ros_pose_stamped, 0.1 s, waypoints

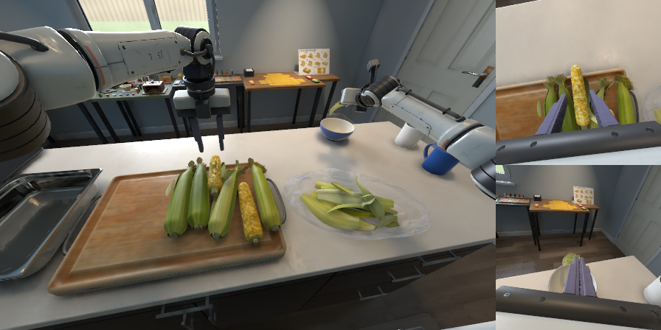R 756 -565 182, 81 -38 -45, -42 -91 0, 0. L 603 2 149, 9 -1 -100, -6 -100 0, 50. Base. Head -12 41. Camera 152 -17 453, 74 -16 -66, -21 -98 0
right_pose: {position: {x: 0.7556, y: -0.5650, z: 0.1822}, orientation: {x: 0.831, y: -0.184, z: 0.512, w: 0.115}}
right_gripper: {position: 0.0003}
left_pose: {position: {x: 0.6029, y: 0.0018, z: 0.1493}, orientation: {x: 0.998, y: -0.031, z: 0.047, w: 0.001}}
left_gripper: {position: 0.0505}
base: {forward: 0.0000, left: 0.0000, turn_left: 0.000}
head: {pan: -0.208, tilt: 0.716}

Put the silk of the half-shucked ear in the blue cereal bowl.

right_pose: {position: {x: 0.7427, y: -0.5692, z: 0.1432}, orientation: {x: 0.831, y: -0.184, z: 0.512, w: 0.115}}
right_gripper: {position: 0.0002}
left_pose: {position: {x: 0.6053, y: 0.0016, z: 0.1058}, orientation: {x: 0.998, y: -0.031, z: 0.047, w: 0.001}}
base: {forward: -0.0001, left: 0.0000, turn_left: 0.000}
head: {pan: -0.210, tilt: 0.716}
